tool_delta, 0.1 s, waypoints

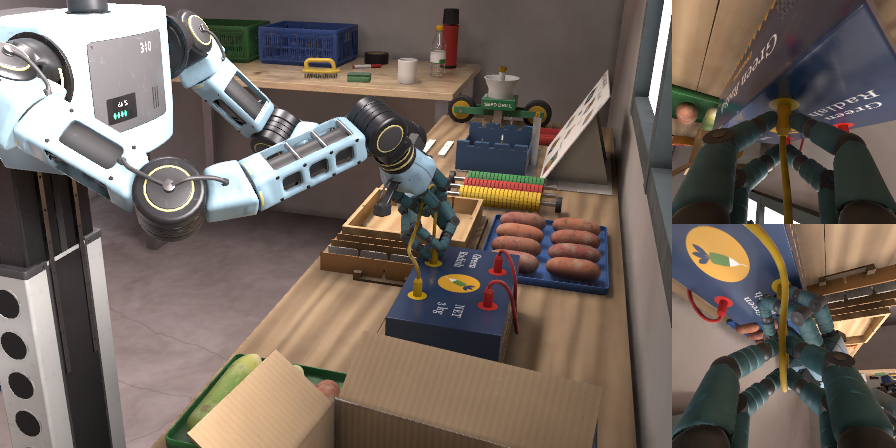R 152 403 1132, 42 71 57, -80 0 60, 0, tips 19 -5 129, 19 4 131, -19 5 130, -19 -4 130. L 174 493 1144, 23 71 -67, 94 0 33, 6, tips 18 11 129, 19 -12 131, -19 -5 130, -19 4 130. Base. Camera 635, 0 37 93, 100 0 0

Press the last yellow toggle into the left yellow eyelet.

R500500500500500500500t499524483i500462468m500464471r500536471 L500500502499501499494t500501500i500499500m500496500r500504500 B500500500
